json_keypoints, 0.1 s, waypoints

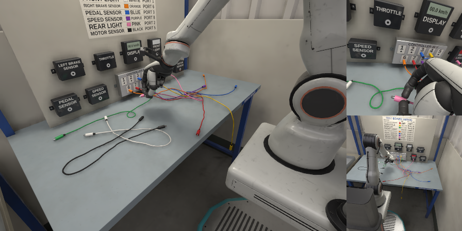R 658 46 94, 17 30 -94, 88 -48 1, 0, tips 25 52 154, 27 79 156, 9 64 89, -14 61 79, -31 59 72. Base. Camera 85 503 422, 57 -64 -52, -76 -65 -2
{"arm": {"points": [637.6, 10.0, 206.8, 649.4, 50.5, 94.0, 667.0, 41.0, 94.2], "thumb": [25.1, 52.3, 153.9], "index": [27.1, 78.5, 156.0], "middle": [9.5, 63.9, 89.1], "ring": [-14.1, 61.2, 79.0], "little": [-31.1, 59.2, 72.2]}, "base": [0.0, 0.0, 0.000]}

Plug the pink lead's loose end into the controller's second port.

{"arm": {"points": [654.2, 15.2, 227.5, 672.6, 34.6, 110.1, 687.6, 21.5, 112.0], "thumb": [27.6, 71.3, 144.0], "index": [29.3, 62.5, 146.9], "middle": [9.5, 63.9, 89.2], "ring": [-14.7, 60.8, 79.2], "little": [-30.6, 59.4, 72.0]}, "base": [0.2, 0.0, 0.000]}
